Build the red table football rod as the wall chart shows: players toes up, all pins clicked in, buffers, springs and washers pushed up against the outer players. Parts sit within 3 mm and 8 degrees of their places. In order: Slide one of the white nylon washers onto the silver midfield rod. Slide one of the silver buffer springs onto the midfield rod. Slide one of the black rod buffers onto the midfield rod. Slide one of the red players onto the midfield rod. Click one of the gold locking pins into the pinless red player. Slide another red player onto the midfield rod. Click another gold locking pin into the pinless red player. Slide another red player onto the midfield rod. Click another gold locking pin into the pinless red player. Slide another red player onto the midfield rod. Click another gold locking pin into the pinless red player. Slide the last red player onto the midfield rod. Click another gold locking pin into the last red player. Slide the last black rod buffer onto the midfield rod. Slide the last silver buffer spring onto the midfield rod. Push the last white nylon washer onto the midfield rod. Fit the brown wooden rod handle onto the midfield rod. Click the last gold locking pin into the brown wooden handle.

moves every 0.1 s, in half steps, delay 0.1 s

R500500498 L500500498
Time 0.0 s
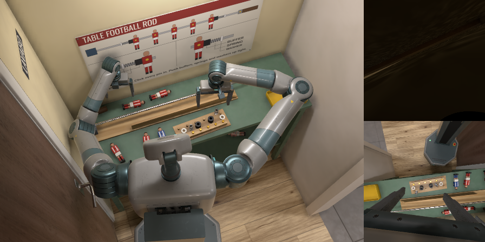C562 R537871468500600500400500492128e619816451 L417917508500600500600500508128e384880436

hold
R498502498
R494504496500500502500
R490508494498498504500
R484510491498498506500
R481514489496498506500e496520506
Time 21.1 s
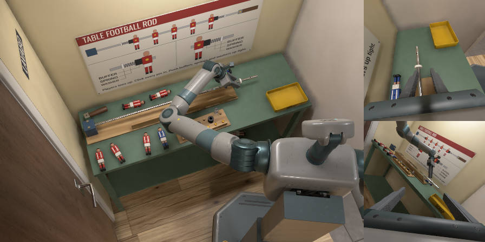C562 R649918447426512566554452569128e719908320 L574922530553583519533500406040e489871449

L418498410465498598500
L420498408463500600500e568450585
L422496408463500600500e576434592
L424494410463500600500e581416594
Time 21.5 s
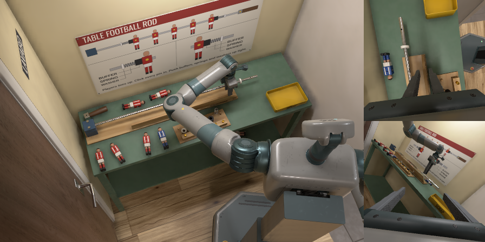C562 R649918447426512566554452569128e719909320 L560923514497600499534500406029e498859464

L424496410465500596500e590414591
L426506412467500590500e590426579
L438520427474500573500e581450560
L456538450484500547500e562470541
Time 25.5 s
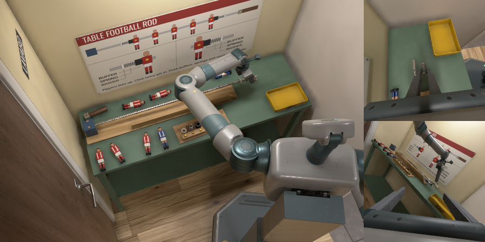C562 R650918447426512566554452569128e719908320 L601920540550585516533498405019e505849473

L604544591525496443500
L569560562516496465500e556590497
L538566534e542564496
L515550513504498492500
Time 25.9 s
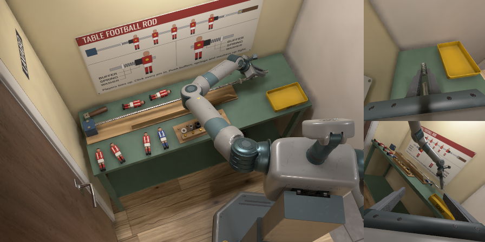C562 R650918447426512566554452569128e719908320 L614926551569569524533500406019e512862472

hold
L502514498
hold
hold
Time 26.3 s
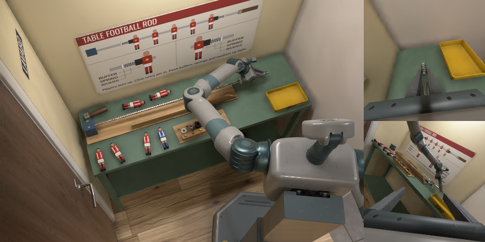C562 R649918447426512566554452569128e719908320 L615931552570567525534500406019e515866472

hold
hold
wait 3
L484498491
L469498486
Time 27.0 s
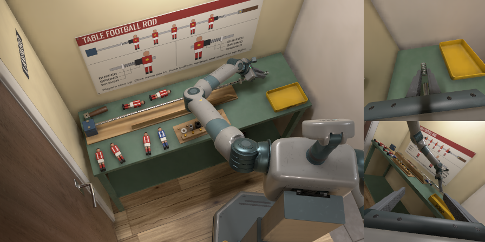C562 R650918447426512566554452569128e719908320 L615931552570567525534500406019e515867472

L461498484
L463498484
L465500486
L461500484
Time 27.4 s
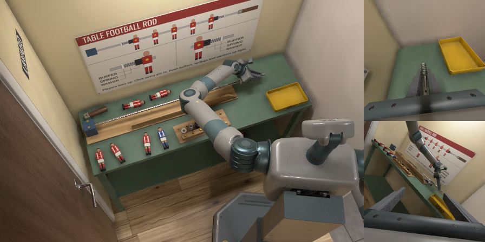C562 R649918447426512566554452569128e719908320 L609931550570567525534500406019e511867469

L441500477
L421500470
L417500468e438488461
L427498470
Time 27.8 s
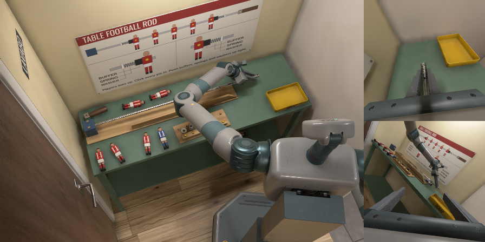C562 R650918447426512566554452569128e719908320 L600931547570567525534500406019e504866465

L453500480
L477500489
hold
hold
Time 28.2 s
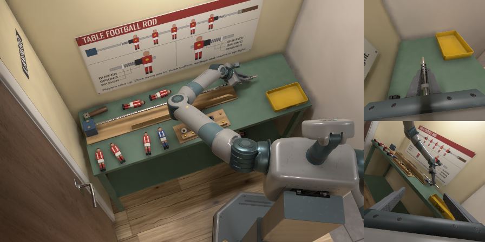C562 R650918447426512566554452569128e719908320 L592931544570567525534500406019e497865460

hold
L500498498500500500511
hold
hold
L500500498
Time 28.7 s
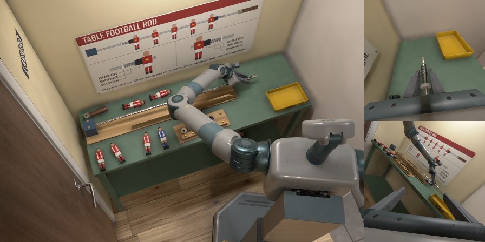C562 R649918447426512566554452569128e719908320 L592931544570567525534500406030e497865460

L500484498
L498456496498498500500
L489426483486494501500
L472406463464488504500
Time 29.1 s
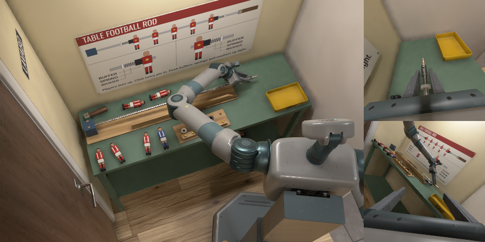C562 R649918447426512566554452569128e719908320 L592927544570567525534499406030e496864460

L451412437439482509500
L434432417421474512500e468418502
L421458400413468518500e472426501
L413478392411464524500
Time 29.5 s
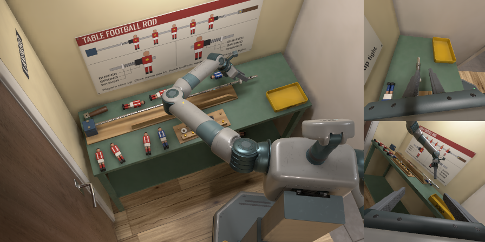C562 R649918447426512566554452569128e719908320 L583914533564577507547468418030e490850461

L409490389410462532500
L407498387412462538500
L405500389416460542500
L405500387418460548500e494466502
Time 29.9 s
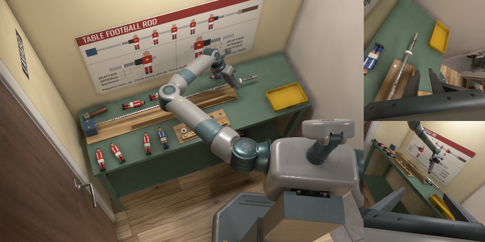C562 R649918447426512566554452569128e719908320 L570913518552584483567448447030e488844460

L405500387423460554500e496466504
L405500389425460558500e500470506
L405506391431460565500e502478506
L407516393434460569500e506486508
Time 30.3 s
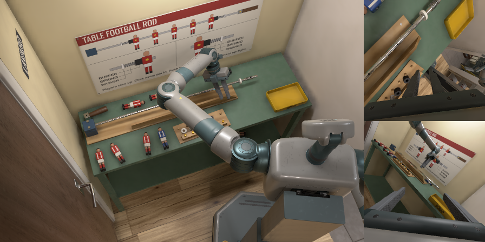C562 R649918447426512566554452569128e719908320 L555913500535584458589456486030e486839460

L413538402443464567500
L426564416453470562500
L445580437466480546511
L468582462481490529500
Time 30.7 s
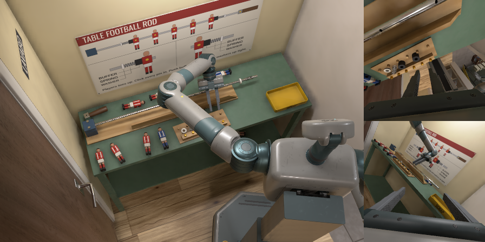C562 R649918447426512566554452569128e719909320 L541921485515576437599493515041e488839461

L485566479
hold
L498518496500500502500
hold
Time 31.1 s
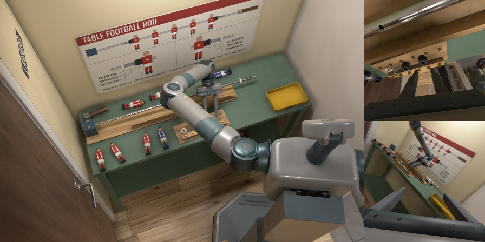C562 R649918447426512566554452569128e719909320 L539929482512574434599500517041e490843462

hold
hold
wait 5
L500510498
L502520498
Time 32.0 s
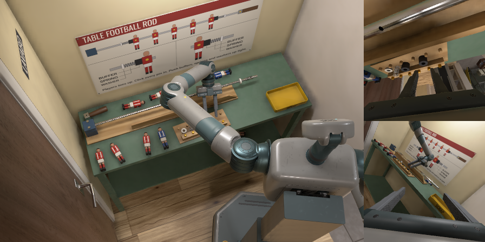C562 R649918447426512566554452569128e719909320 L539930483512574434599500517041e490844462

L502530498
L502532498
L500532498
L500530498
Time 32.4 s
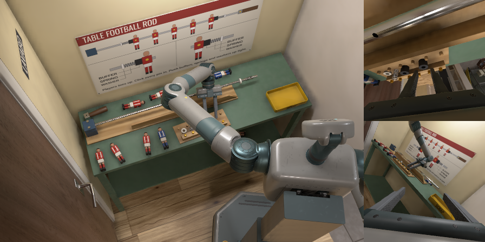C562 R649918447426512566554452569128e719909320 L539934483512574434599500517041e491846463

L500522498
L500514498500500500460
hold
L500502498
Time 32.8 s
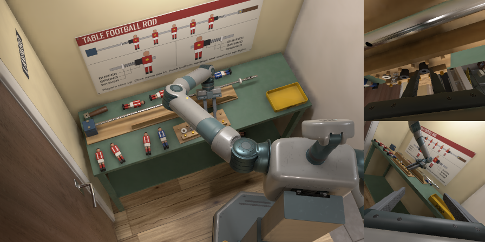C562 R649918447426512566554452569128e719909320 L539938482512574434599500517030e492848463

hold
L500498498
L500480498e494482500
L502454500502500500500
L508420506506504492500
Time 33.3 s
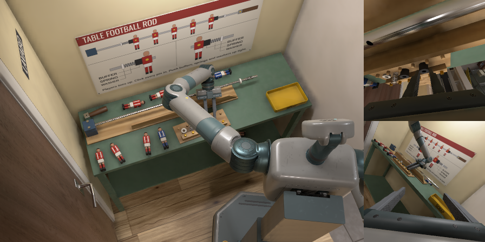C562 R649918447426512566554452569128e719909320 L539936482511574434599500517030e492848463

L521396515513508481500
L544390536526516463500
L571398560537526448500
L598426583547532436500e494478498
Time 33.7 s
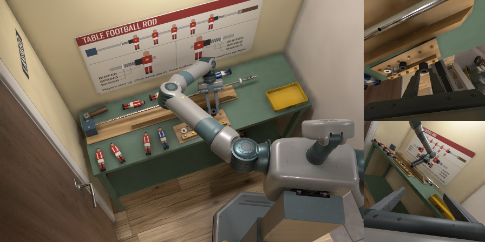C562 R649918447426512566554452569128e719909320 L545919488519579442598482508030e487839460

L615456602555536435500e511496511
L625482610563538437500e521510519
L628496615567540439500
L630504617573540444500
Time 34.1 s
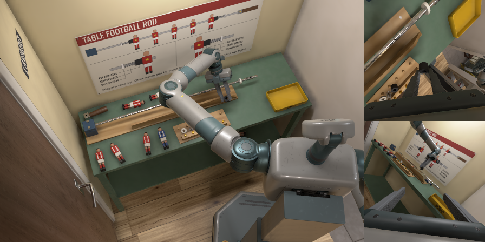C562 R649918447426512566554452569128e719908320 L564914504538584462585452478030e489840463

L630504619577540450500
L628506619580540454500
L628504619584538460500e537544518
L626504618588536466500e541546518
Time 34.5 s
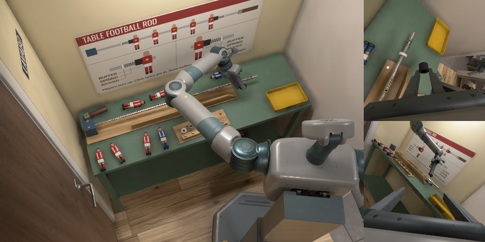C562 R649918447426512566554452569128e719909320 L582914521553583483564448444030e494845466

L626506618590534470500e547548520
L624514616591532477500
L621524612589530482500
L603548595573522488500
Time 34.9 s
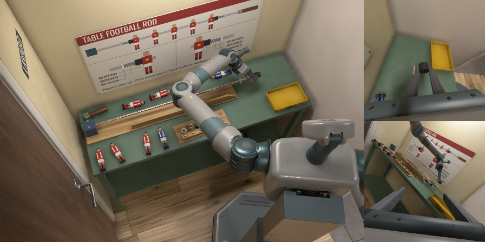C562 R649918447426512566554452569128e719908320 L602916540565575510543474413030e502852469

L580570574552514493500
L550580547532506496500
L525576523
L510554508508500500500
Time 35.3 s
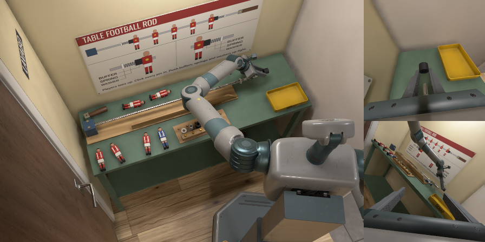C562 R650918447426512566554452569128e719908320 L614925552570567524534498406030e513863472

hold
hold
hold
hold
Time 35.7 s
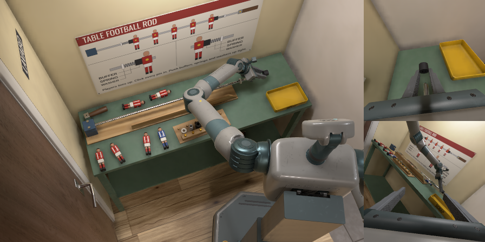C562 R650918447426512566554452569128e719908320 L615931553570567525534500406030e515868471

hold
L498500496
hold
hold
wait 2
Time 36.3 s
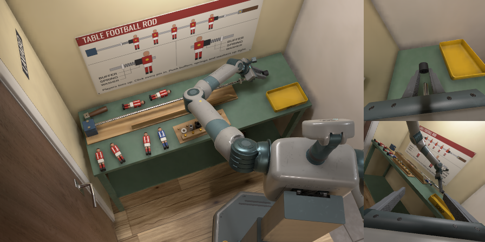C562 R650918447426512566554452569128e719908320 L615931552570567525534500406030e515868471

L482500491
L465500486e469492486
L453500482
L453500482
L459500482
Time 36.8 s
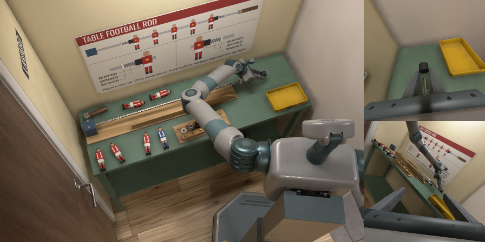C562 R650918447426512566554452569128e719908320 L611931551570567526534500406030e512867469

L463500484
L457500482
L451500480
L459500482
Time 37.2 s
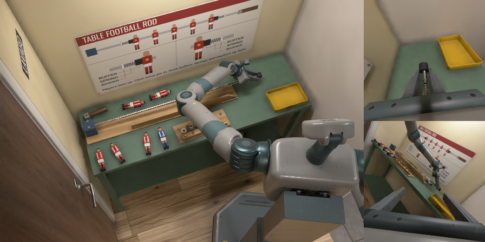C562 R650918447426512566554452569128e719908320 L603931548570567525534500406030e504867465

L477498489
hold
hold
hold
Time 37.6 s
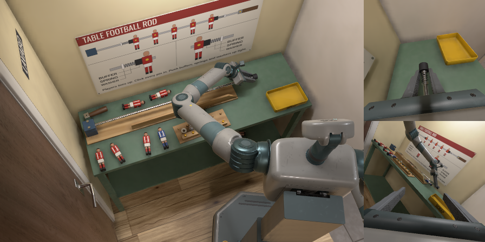C562 R649918447426512566554452569128e719909320 L599931547570567525534500406030e502867463

hold
L500500498500500500510
hold
hold
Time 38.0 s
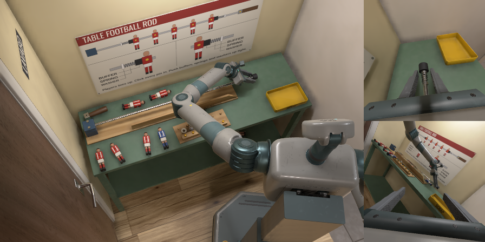C562 R649918447426512566554452569128e719909320 L599931547570567525534500406040e502867463

hold
L500482498
L498452496
L477426483498498502500e460450494
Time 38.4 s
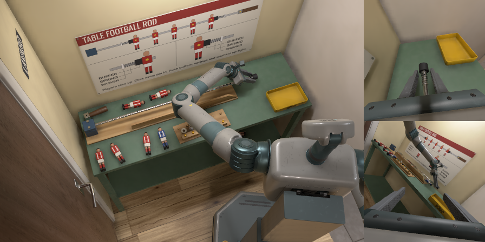C562 R649918447426512566554452569128e719909320 L599930546570567525534500406040e502867464

L444414459492494502500e429436472
L405426431486488505500e406432449
L378450412478482507500e395434429
L365476401471476511500
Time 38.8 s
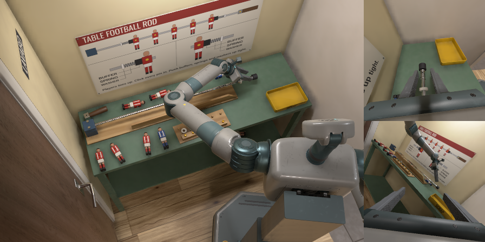C562 R650918447426512566554452569128e719908320 L590918540567569525538497408040e493858460

L359492397465472512500
L355500395463470514500
L353504393463466514500
L353504393463464516500
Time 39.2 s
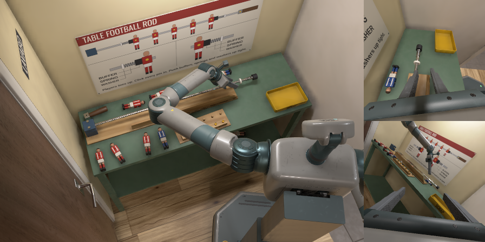C562 R649918447426512566554452569128e719908320 L564916522557579522555483418040e474846443

L353504393465464516500
L353504393467464516500
L351504392467462516500
L351504392469460518500
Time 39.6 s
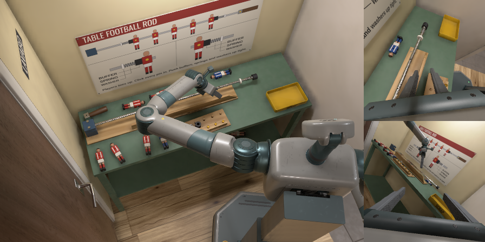C562 R649918447426512566554452569128e719908320 L541917506546587518572475435040e463838426

L351504392471460519500
L351504392473460519500
L351504392473460521500
L353502395475458521500
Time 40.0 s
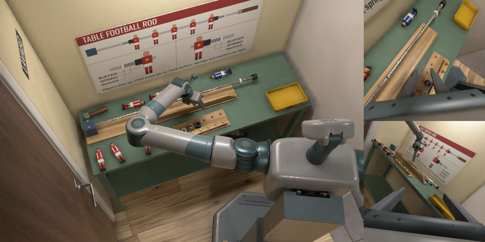C562 R649918447426512566554452569128e719908320 L520917491535593514585474455040e458832413

L353502395477458521500
L353502395479456521500
L353500395479456521500e491456403
L353500395481456523500e495460404
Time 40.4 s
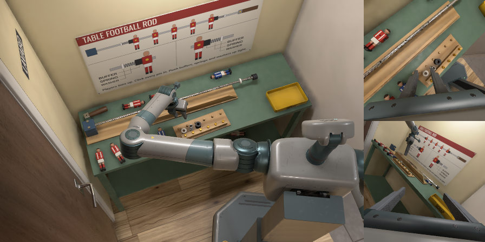C562 R649918447426512566554452569128e719908320 L496918474522597509596480479040e454824396

L353500395483456523500
L355506395485458523500
L357520395487460521500
L371542405491468520500
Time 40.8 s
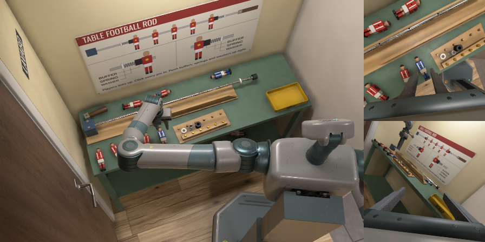C562 R649918447426512566554452569128e719908320 L470919456507600503599493507040e454816378

L394570423493476514500
L425588444496486510506
L456588468498492506500
L481570485
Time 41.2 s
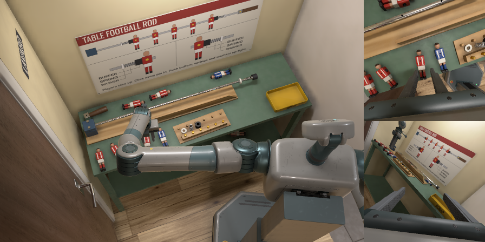C562 R649918447426512566554452569128e719908320 L456929446501600500598499517046e454814375

L494542494
hold
hold
hold
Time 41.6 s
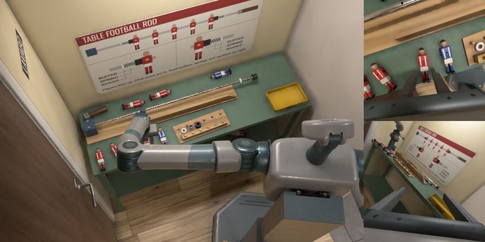C562 R649918447426512566554452569128e719908320 L454936445500600500598500519046e454815379

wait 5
L502500502
hold
hold
hold
L502500500
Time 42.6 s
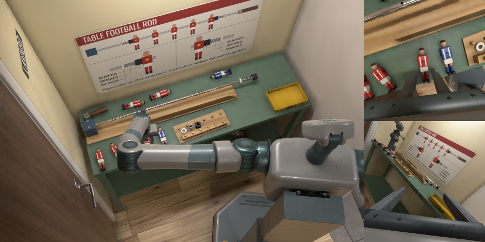C562 R649918447426512566554452569128e719908320 L454936445500600500598500519046e454816379

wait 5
L502510500
L502522502
L502532502
L502536502
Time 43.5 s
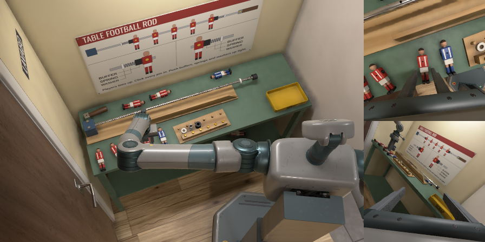C562 R649918447426512566554452569128e719908320 L454939445500600500598500518046e454817381

L500536500
L500534498
hold
L502512500500500500460
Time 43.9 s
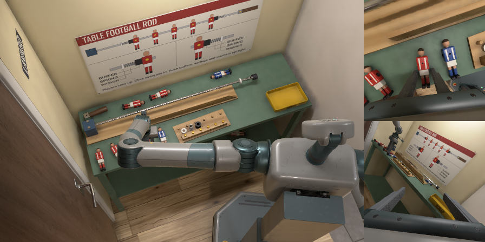C562 R649918447426512566554452569128e719908320 L454944445500600500598500518046e454818383

L500504500500500500460
L500502500500500500462
hold
L500496500
L500472500e501492482
